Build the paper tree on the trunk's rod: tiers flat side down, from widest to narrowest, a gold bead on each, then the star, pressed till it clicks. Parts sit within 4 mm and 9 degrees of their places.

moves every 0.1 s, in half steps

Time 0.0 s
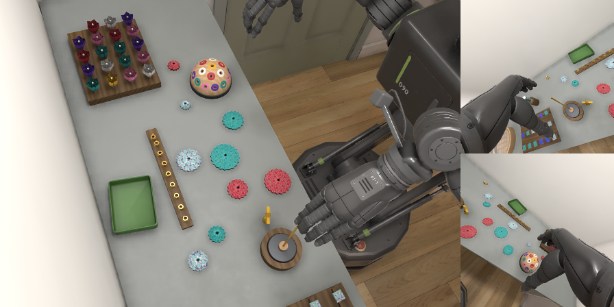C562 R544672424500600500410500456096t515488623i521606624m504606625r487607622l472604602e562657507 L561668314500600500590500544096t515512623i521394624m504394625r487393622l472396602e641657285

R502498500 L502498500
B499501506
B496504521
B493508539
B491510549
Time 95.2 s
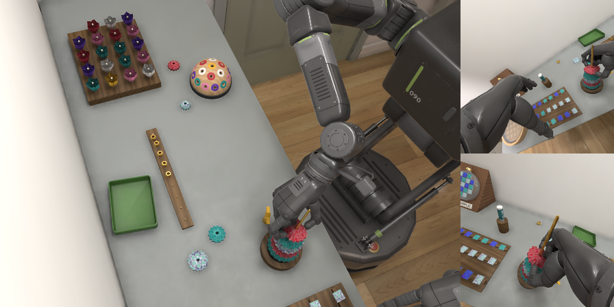C562 R556711316515591461408499462025t517519607i516575608m507543573r490541565l479539558e553648420 L593673279497600508592500539096t515512623i521394624m504394625r487393622l472396602e683667277

R501516503
hold
hold
hold
hold
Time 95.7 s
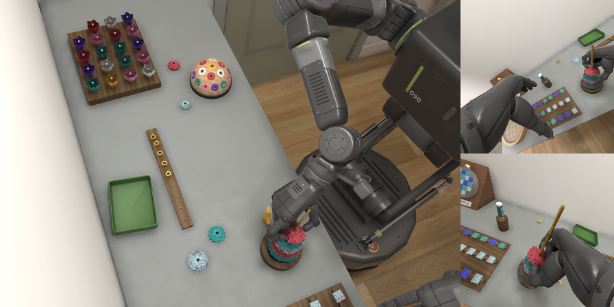C562 R556714316515591461408499462025t517519607i516575608m507543573r490541565l479539558e553649419 L593673279497600508592500539096t515512623i521394624m504394625r487393622l472396602e683667277

R501494503
R501492503i500501500
R501488503t499499500
R499486504t499498501i500502500
R499484504t499497501i500502500
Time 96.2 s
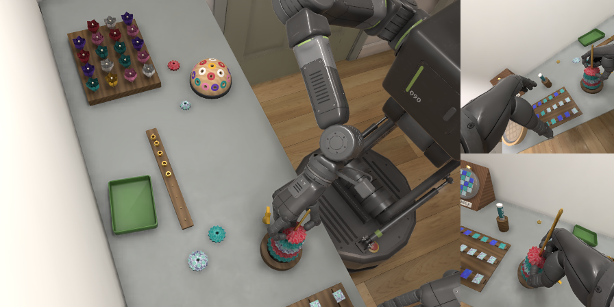C562 R556712316515591461408499462027t516518607i516576608m507543573r490541565l479539558e553648420 L593673279497600508592500539096t515512623i521394624m504394625r487393622l472396602e683667277

R499482504t500496502i499504502
R501484503t500495505i499506506m500500501
R501486503t499496504l500500501
hold
Rt499498501i500500501
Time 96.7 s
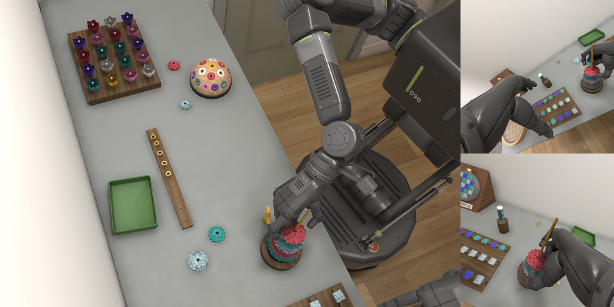C562 R556710316515591461408499462036t515512612i515583614m507543574r490541565l478539559e553647420 L593673279497600508592500539096t515512623i521394624m504394625r487393622l472396602e683667277

Rt500499501m500500501r500499501
hold
hold
R493492519t500503496i500497496
R486484538t501509494i501492494
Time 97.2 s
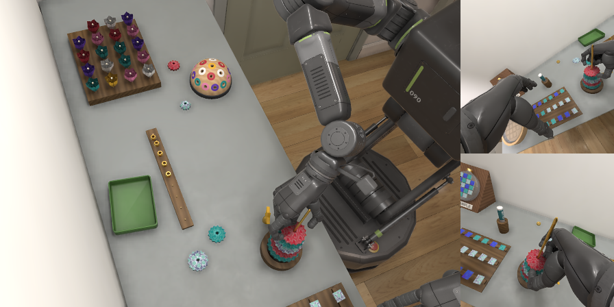C562 R555709317515591461408499462036t515512612i515582613m506543574r490540566l478539559e553647421 L593673279497600508592500539096t515512623i521394624m504394625r487393622l472396602e683667277

R473476562t502512494i502488494
R461476577t502510497i502489498
R442486583504506500500t502510498i501494499e485492575
R429504576508516501500t501507500i501495500e489498558
R417524563514524503500t499499500i500498499e493504531
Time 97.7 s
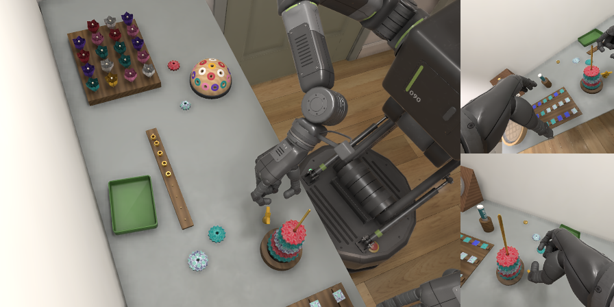C562 R544706334513591462406499466014t518527606i517569608m506543574r490540566l478539559e549645437 L593673279497600508592500539096t515512623i521394624m504394625r487393622l472396602e683667277

R411536550516530502500t499500498i501492497m500500498r500501498l501500499e493512508
R409540543518532502500t500498500i500498500m499500500r500501500l501500500e496510494
R414540543518534502500t501503500
R414540543518534504500t500503500i500498500m500501500r500499500
R415540541518534504500t501509497i502491497m500500497r500500497l500500498
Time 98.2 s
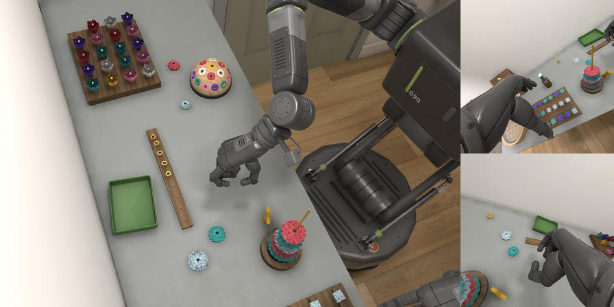C562 R524715344504596472401501489012t517527606i518565607m506543574r490541566l479539559e548648437 L593673279497600508592500539096t515512623i521394624m504394625r487393622l472396602e683667277

R412540542518534504500t500501500i500499500m501500500r500499500l499500500
R409542545518532502500i499503501m500500501r500500501l500500501
R409546545514524503500
R411550546508516503500i499503501e482552498 Le498498499
R420554543504510501500e478558507
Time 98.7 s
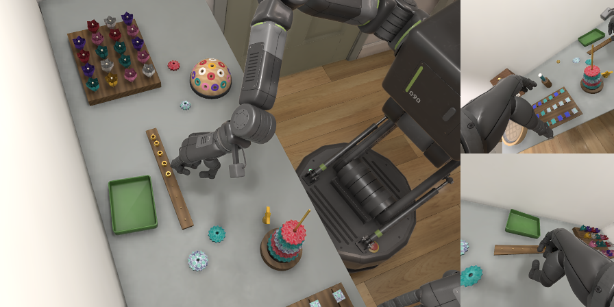C562 R500727355496599486401498514010t517529606i518565607m506544574r490540566l479539560e545656433 L593673279497600508592500539096t515512623i521394624m504394625r487393622l472396602e683667277

R429558542
R452552533
R472538524
R489518513
R496506505
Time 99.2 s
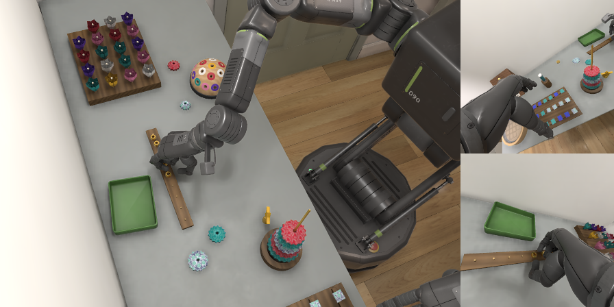C562 R489738362496599487401498516010t517529606i517565608m506544574r490540566l479539560e542665436 L593673279497600508592500539096t515512623i521394624m504394625r487393622l472396602e683667277

hold
hold
hold
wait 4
R502498501
hold
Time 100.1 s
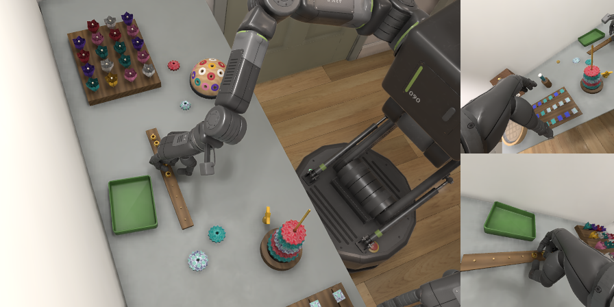C562 R489739362496599486401498516010t517529606i517565608m506544574r490540566l479539560e542665435 L593673279497600508592500539096t515512623i521394624m504394625r487393622l472396602e683667277

hold
hold
R490510505
R479522505
R481534506
R490532503
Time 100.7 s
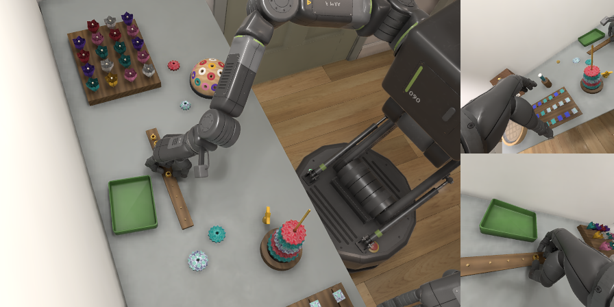C562 R486744362496599487401498516010t517529606i517565608m506544574r490540566l479539560e542668434 L593673279497600508592500539096t515512623i521394624m504394625r487393622l472396602e683667277

R499522504e496522499
hold
hold
hold
hold
Rt500505500i500495500
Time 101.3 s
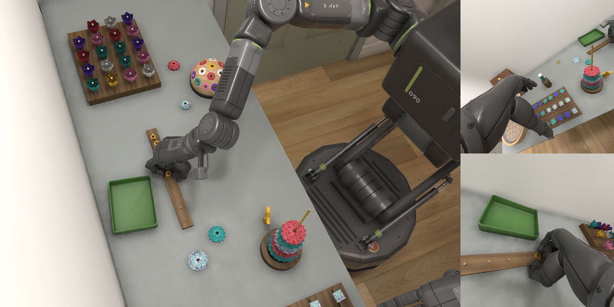C562 R486746363496599486401498516010t517529606i517565608m506544574r490540566l479539560e541670434 L593673279497600508592500539096t515512623i521394624m504394625r487393622l472396602e683667277

hold
hold
Ri501495500
Rt500498499i500498499r500500499l500500499
Rt500499499m500500498r500500497l500500498
